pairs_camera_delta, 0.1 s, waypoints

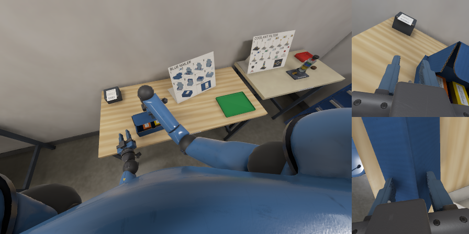R -152 -28 759, -5 38 93, -35 -87 34, 57. L -321 105 729, -41 -67 61, 86 -51 3, 36. Base. Head -10 60. Camera 826, 0 -50 -87

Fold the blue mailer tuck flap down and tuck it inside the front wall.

R: position x=-2 y=-4 z=+10 rotation rx=-1.3 ry=+0.4 rz=-0.2 grip=-1 | L: position x=-16 y=-12 z=+8 rotation rx=+1.2 ry=+4.1 rz=-4.5 | base forward=+0 left=+0 turn_left=+0.0 | head pan=+0.1 tilt=+0.0
